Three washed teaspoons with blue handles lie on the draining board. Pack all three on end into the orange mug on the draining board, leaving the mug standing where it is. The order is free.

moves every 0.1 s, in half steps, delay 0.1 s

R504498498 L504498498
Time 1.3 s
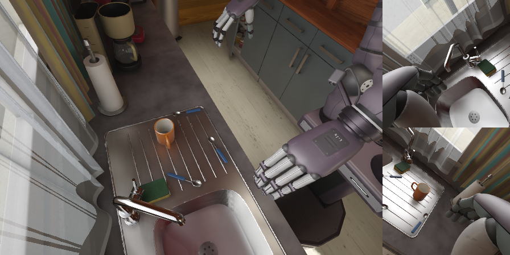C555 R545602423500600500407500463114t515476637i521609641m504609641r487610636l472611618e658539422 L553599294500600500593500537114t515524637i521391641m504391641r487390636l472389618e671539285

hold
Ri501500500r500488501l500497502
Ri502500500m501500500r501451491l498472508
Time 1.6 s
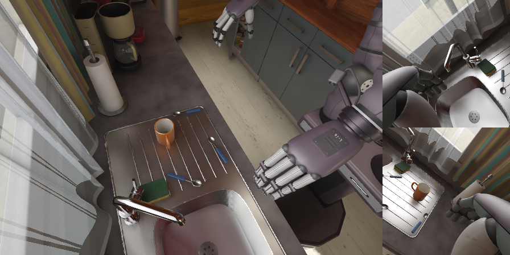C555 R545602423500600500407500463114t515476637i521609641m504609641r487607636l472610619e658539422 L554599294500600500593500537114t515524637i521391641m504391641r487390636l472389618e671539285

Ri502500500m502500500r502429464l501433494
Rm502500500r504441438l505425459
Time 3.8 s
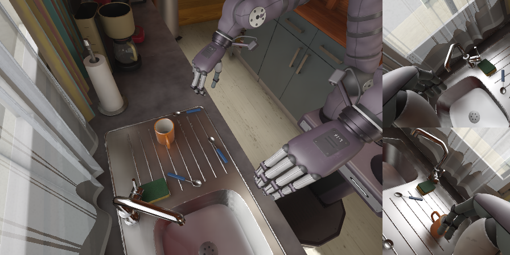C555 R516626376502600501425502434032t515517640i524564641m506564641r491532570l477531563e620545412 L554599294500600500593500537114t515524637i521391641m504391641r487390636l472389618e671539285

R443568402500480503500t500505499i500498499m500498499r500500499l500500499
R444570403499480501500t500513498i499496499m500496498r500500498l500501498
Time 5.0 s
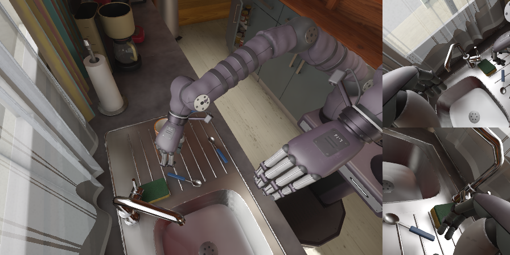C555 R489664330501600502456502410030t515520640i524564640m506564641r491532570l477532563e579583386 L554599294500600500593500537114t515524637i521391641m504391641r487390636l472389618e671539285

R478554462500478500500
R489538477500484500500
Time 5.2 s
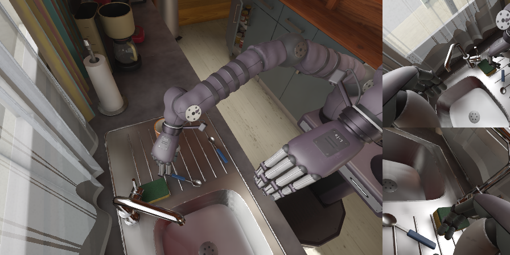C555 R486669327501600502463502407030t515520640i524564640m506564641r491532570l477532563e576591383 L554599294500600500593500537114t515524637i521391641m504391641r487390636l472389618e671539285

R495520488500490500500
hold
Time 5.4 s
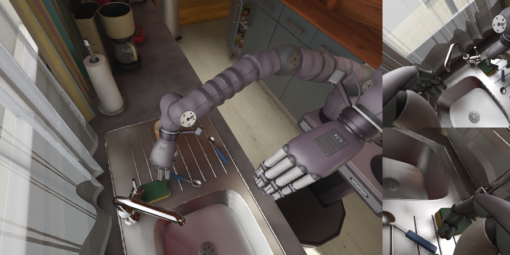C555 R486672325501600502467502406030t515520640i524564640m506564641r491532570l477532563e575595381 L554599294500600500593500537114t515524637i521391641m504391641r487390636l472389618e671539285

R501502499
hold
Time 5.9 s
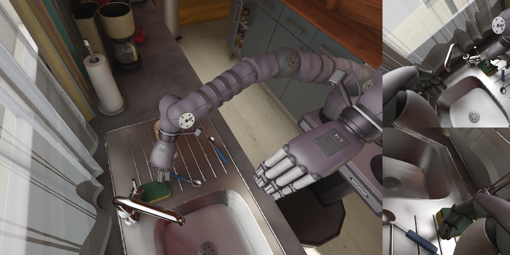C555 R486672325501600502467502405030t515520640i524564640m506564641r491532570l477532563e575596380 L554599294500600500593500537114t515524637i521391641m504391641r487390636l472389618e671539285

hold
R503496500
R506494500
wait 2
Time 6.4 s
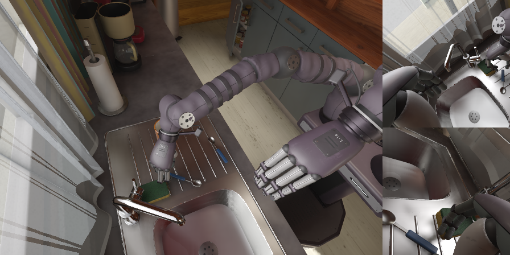C555 R486672325501600502467502405030t515520640i524564640m506564641r491532570l477532563e575595381 L554599294500600500593500537114t515524637i521391641m504391641r487390636l472389618e671539285

hold
Rt500503500i500499500m500499500
R503502500t500505499m500498499
R505508497t501513498i499495499m500494498r500500497l500500498
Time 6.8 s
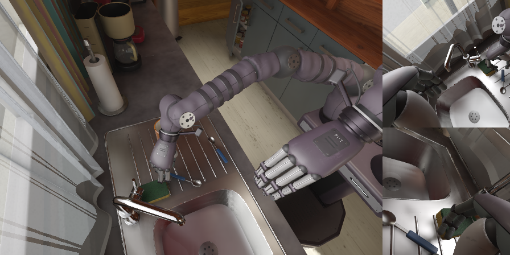C555 R486672325501600502467502405028t515521640i524564640m506564641r491532570l477532563e575595381 L554599294500600500593500537114t515524637i521391641m504391641r487390636l472389618e671539285

R508520497t500504499i500498499m500498499r500500499l501500500
R511530494t501509498i499495499m500496499r500500497l500500498
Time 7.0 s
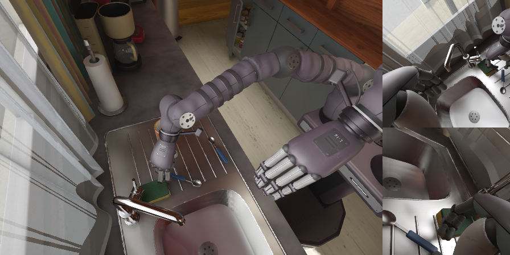C555 R486673325501600502467502405018t515528639i523561640m506560639r491532569l477532562e575595381 L554599294500600500593500537114t515524637i521391641m504391641r487390636l472389618e671539285

R512536495t499493501i500501501m500501501r500500502l500500501
R514538493
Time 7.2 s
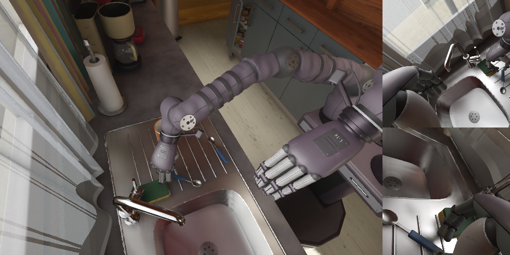C555 R487675324501600502467502405014t516530638i523559639m506559639r491532568l478532561e574596381 L554599294500600500593500537114t515524637i521391641m504391641r487390636l472389618e671539285

R512534495i501502501m500503502
R508528497m501504502
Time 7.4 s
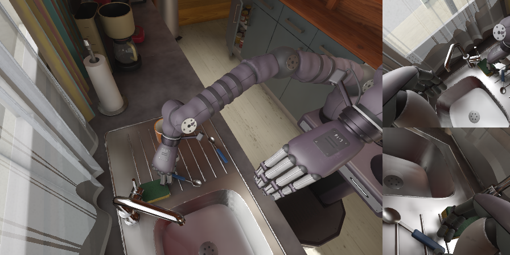C555 R488678324501600502467502406022t515524639i523561641m506559639r491532570l478532562e574596381 L554599294500600500593500537114t515524637i521391641m504391641r487390636l472389618e671539285

R505520497
R504516498m501504502
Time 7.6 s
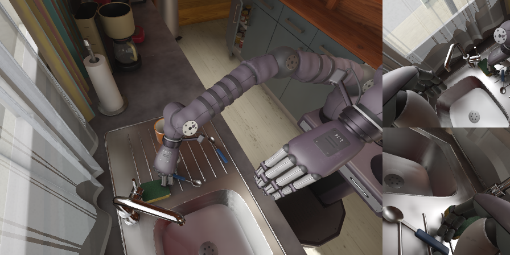C555 R488680323500600501467501406023t514522640i524561640m506559640r491532570l478532563e574597382 L554599294500600500593500537114t515524637i521391641m504391641r487390636l472389618e671538285

Rm500504502
Rm500505502
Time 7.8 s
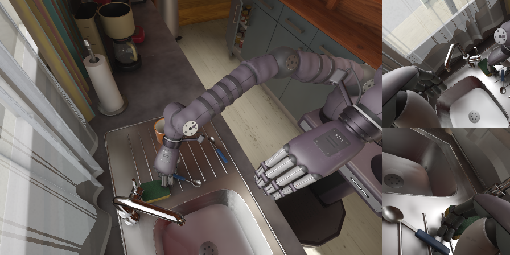C555 R488680323500600501467501406023t514522639i524561640m507560640r491532570l478532563e574597381 L554599294500600500593500537114t515524637i521391641m504391641r487390636l472389618e671539285

Rt501501500
Ri500502501
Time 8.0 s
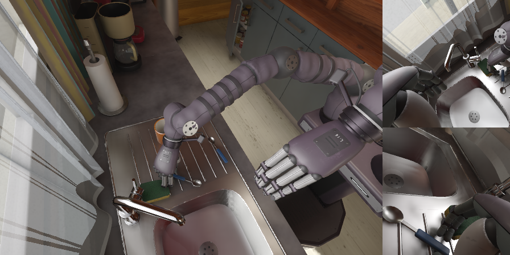C555 R488680323500600501467501406024t514522639i524560640m506561640r491532570l478532563e574597381 L554599294500600500593500537114t515524637i521391641m504391641r487390636l472389618e671539285

hold
hold
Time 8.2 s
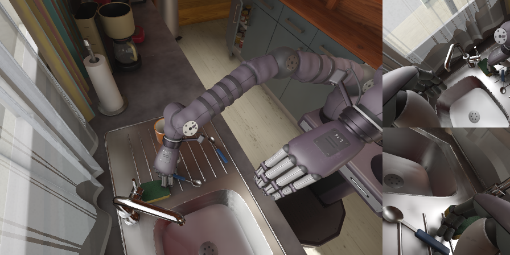C555 R488680323500600501467501406024t515522639i524560640m506561640r491532570l478532563e574597381 L554599294500600500593500537114t515524637i521391641m504391641r487390636l472389618e671539285

R506510500t501505500i500496500m500496500
R506504500
R506502500t500505500i500496500m500496500
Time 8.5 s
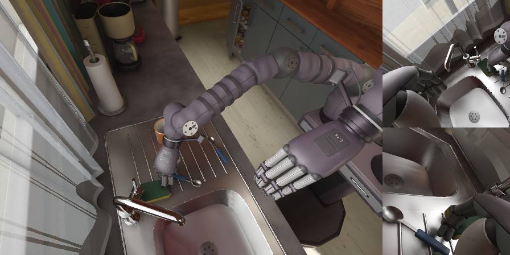C555 R488680323500600501467501406020t515524639i524559640m506558640r491532570l478532563e574597381 L554599294500600500593500537114t515524637i521391641m504391641r487390636l472389618e671539285

Rt500504500i500496500m500496501
Rt500504500i500496500
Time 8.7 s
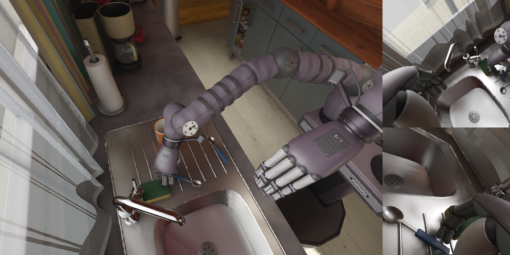C555 R488680323500600501467501405014t515526639i524556640m506555640r491532570l478532563e574596381 L554599294500600500593500537114t515524637i521391641m504391641r487390636l472389618e671539285

Rt500501500i500496500m500500501
Rt500499500i500498500m500502500
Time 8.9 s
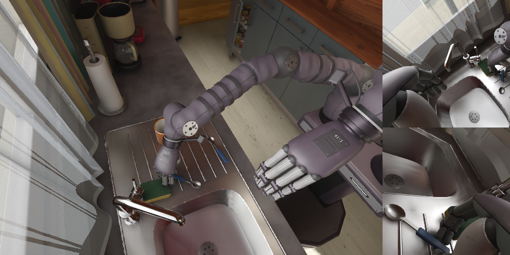C555 R488679323500600502467502405012t515527640i524554641m506553640r491532570l478532563e574596381 L554599294500600500593500537114t515524637i521391641m504391641r487390636l472389618e671539285

Rt501509498i499496499m500496499r500500498l500500499
Rt501519495i498493497m500491497r500500496l500500497
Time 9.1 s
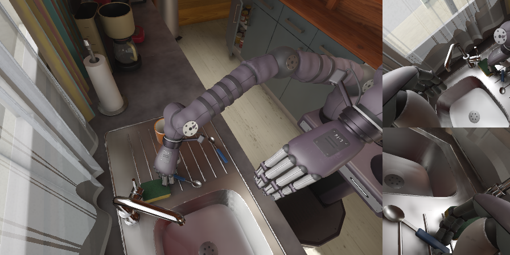C555 R488679323500600502467502405012t515526640i524553641m506554640r491532570l478532563e574596381 L554599294500600500593500537114t515524637i521391641m504391641r487390636l472389618e671539285

Rt502525492i497490495m499489495
Rt502524492i498489495m499489494r500500496l500501497
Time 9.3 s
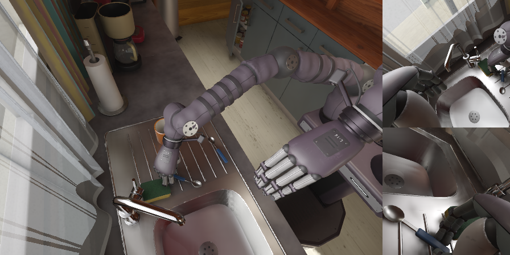C555 R488679323500600502467502405009t515529639i524553640m506552640r491532567l478532561e574596381 L554599294500600500593500537114t515524637i521391641m504391641r487390636l472389618e671539285

Rr500501496l500501497
Rm500489495l500501497
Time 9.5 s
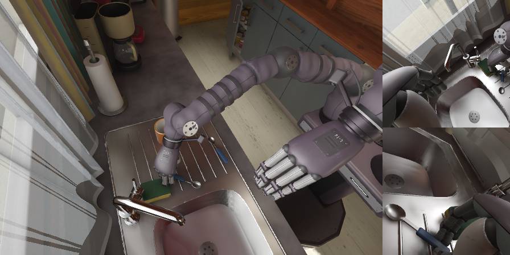C555 R488680323500600502467502405008t515529639i524553640m506552640r491532565l478533559e574596381 L554599294500600500593500537114t515524637i521391641m504391641r487390636l472389618e671539285

Rr500501497l500501497
R503502503501500501500r500501497l500501497
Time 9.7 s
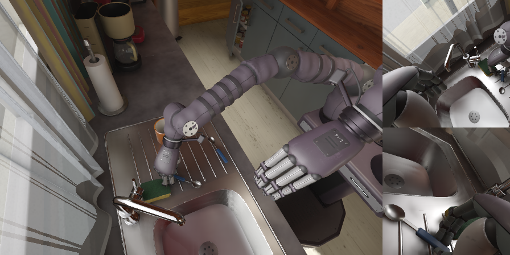C555 R488680323500600502467502405008t515529639i524553640m506552640r491533563l478533557e574596381 L554599294500600500593500537114t515524637i521391641m504391641r487390636l472389618e671539285

R503500503
R503484508503500508500r500501497l500501497
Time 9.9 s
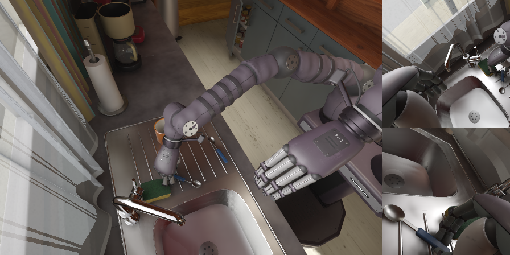C555 R488680323500600502467502406008t515529639i524553640m507552640r491534561l478534555e574596382 L554599294500600500593500537114t515524637i521391641m504391641r487390636l472389618e671539285

R504462517507500514500
R505434528510502528500
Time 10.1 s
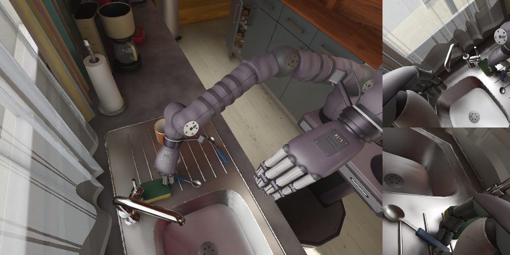C555 R488679324498600502467501406008t515529639i524553640m507552640r491535559l477534553e575593383 L554599294500600500593500537114t515524637i521391641m504391641r487390636l472389618e671539285

R505416542514504536500r500502499l499501499
R505404555517506547500
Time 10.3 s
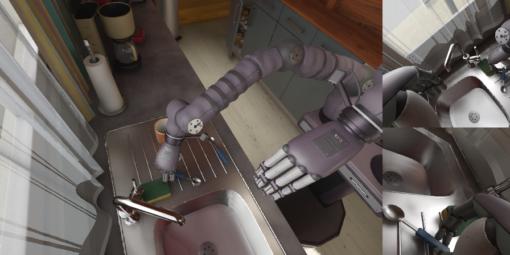C555 R488673326490599505467502406008t515529639i524553640m507552640r491535559l477535553e579584385 L554599294500600500593500537114t515524637i521391641m504391641r487390636l472389618e671539285

R503402566519508551500
R500404575520508553500
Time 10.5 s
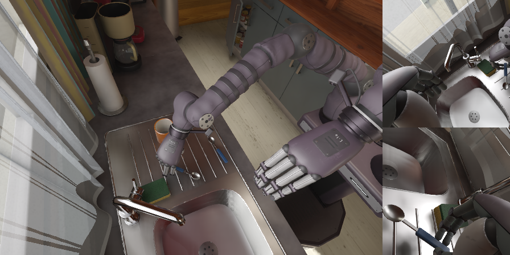C555 R487666331477597510465502406008t515529639i524553640m507552640r491536558l477536552e585573387 L554599294500600500593500537114t515524637i521391641m504391641r487390636l472389618e671539285

R496408580522506551500
R494414583522506551500
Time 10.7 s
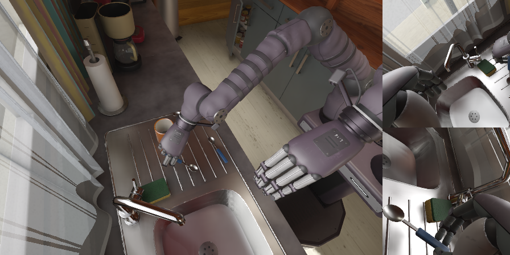C555 R486657338463592516462501407008t515529639i524553640m507552640r491537558l477536552e592564386 L554599294500600500593500537114t515524637i521391641m504391641r487390636l472389618e671539285

R492420581521506548500
R489426581522506551500
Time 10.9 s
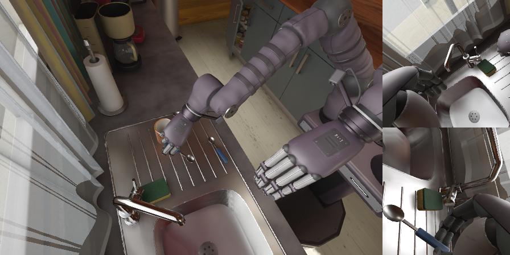C555 R485650345451584522461501408008t515529639i524553640m507552640r491537558l477536552e599558383 L554599294500600500593500537114t515524637i521391641m504391641r487390636l472389618e671539285

R487430582523508550500
R481434582525508554500
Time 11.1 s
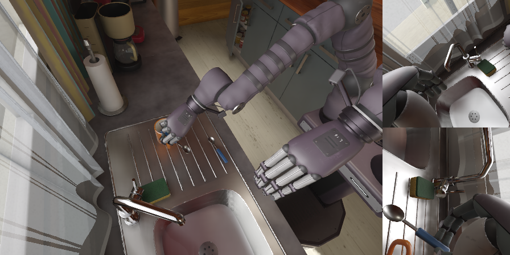C555 R483644352440575527459501409008t515529639i524553640m507552640r491537558l477536552e604554377 L554599294500600500593500537114t515524637i521391641m504391641r487390636l472389618e671539285

R475438579526508555500
R473448570527508554500
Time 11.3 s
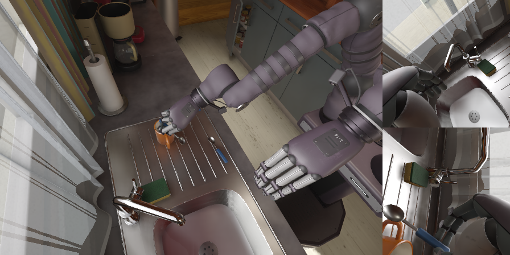C555 R481638359430564533457500410008t515529639i524553640m507552640r491537558l477536552e608553369 L554599294500600500593500537114t515524637i521391641m504391641r487390636l472389618e671539285

R474458557526508549500
R478472540519506538500
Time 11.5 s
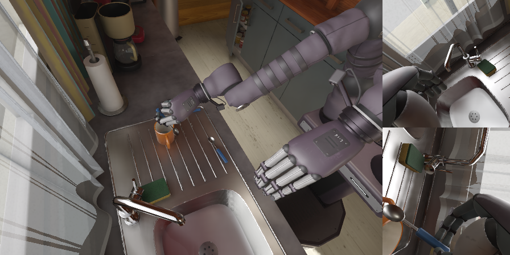C555 R478633365422550538456500410008t515529639i524553640m507552640r491537558l477536552e609556361 L554599294500600500593500537114t515524637i521391641m504391641r487390636l472389618e671539285

R485484526514504526500
R492492515508502515500
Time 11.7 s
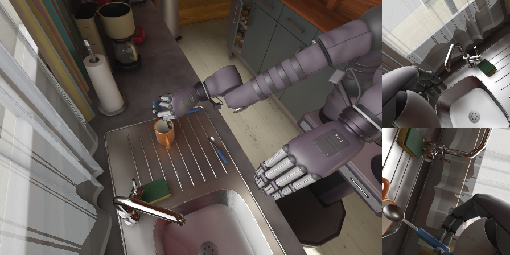C555 R476631368418539542454500411008t515529639i524553640m507552640r491537558l477536552e609558356 L554599294500600500593500537114t515524637i521391641m504391641r487390636l472389618e671539285

hold
hold
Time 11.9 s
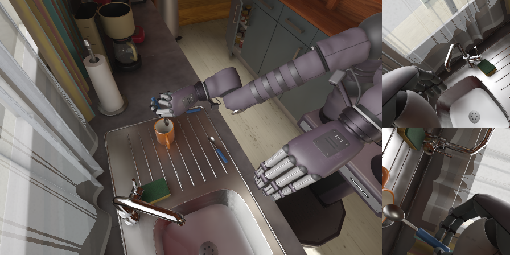C555 R475630369417535543454500411008t515529639i524553640m507552640r491537558l477536552e609559355 L554599294500600500593500537114t515524637i521391641m504391641r487390636l472389618e671539285

hold
hold
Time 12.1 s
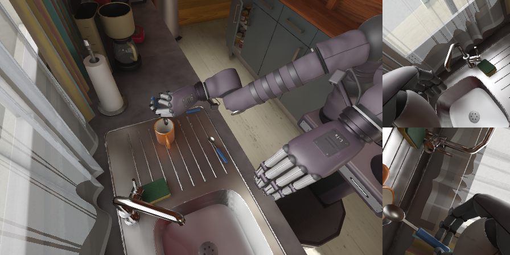C555 R475630369417534543454500411008t515529639i524553640m507552640r491537558l477536552e609560355 L554599294500600500593500537114t515524637i521391641m504391641r487390636l472389618e671539285

hold
hold
R501500501
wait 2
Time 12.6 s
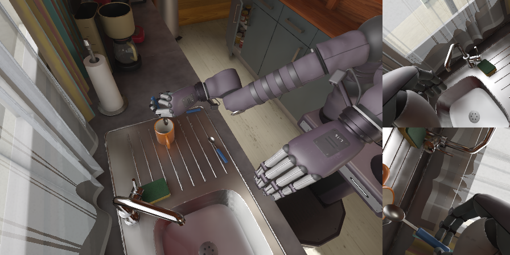C555 R475630369417534543454500411008t515529639i524553640m507552640r491537558l477536552e608560355 L554599294500600500593500537114t515524637i521391641m504391641r487390636l472389618e671539285

hold
R503506500
R506516500
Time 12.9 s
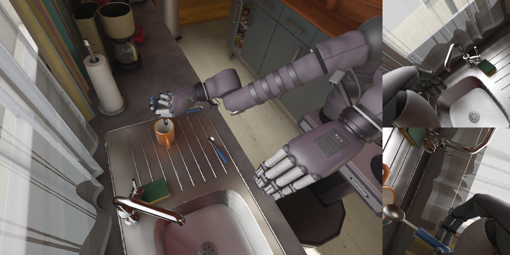C555 R475630369417534543454500411008t515529639i524553640m507552640r491537558l477536552e608560355 L554599294500600500593500537114t515524637i521391641m504391641r487390636l472389618e671539285

R506536500
R507552498
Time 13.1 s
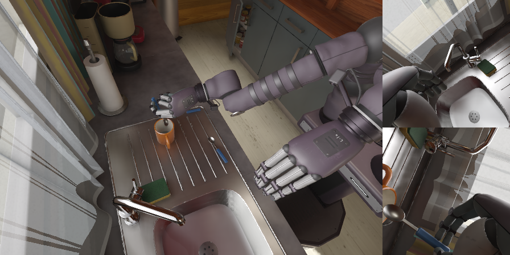C555 R475633369417534543454500411008t515529639i524553640m507552640r491537558l477536552e608561354 L554599294500600500593500537114t515524637i521391641m504391641r487390636l472389618e671539285

R508570497
R510580495
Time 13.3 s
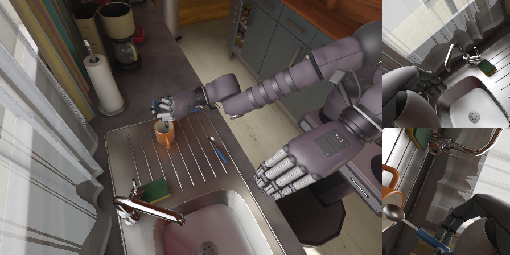C555 R475638369417534543454500411008t515529639i524553640m507552640r491537558l477536552e606564352 L554599294500600500593500537114t515524637i521391641m504391641r487390636l472389618e671539285

R508580497
R508572497
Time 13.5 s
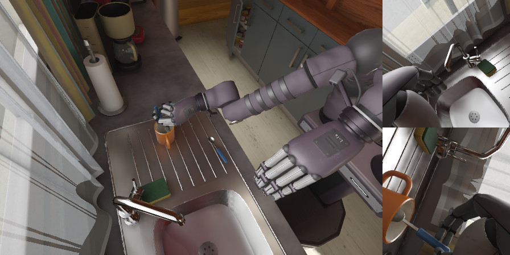C555 R476645369417534543454500411008t515529639i524553640m507552640r491537558l477536552e603567350 L554599294500600500593500537114t515524637i521391641m504391641r487390636l472389618e671539285

R507558498
R506542500
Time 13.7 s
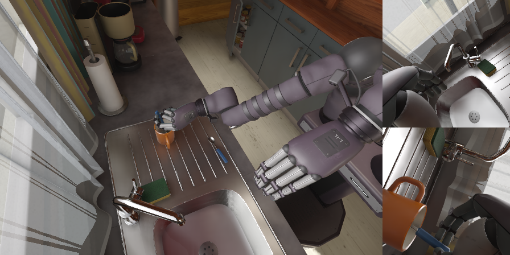C555 R476651368417534543454500411008t515529639i524553640m507552640r491537558l477536552e602571348 L554599294500600500593500537114t515524637i521391641m504391641r487390636l472389618e671539285

R506526500
R504514498
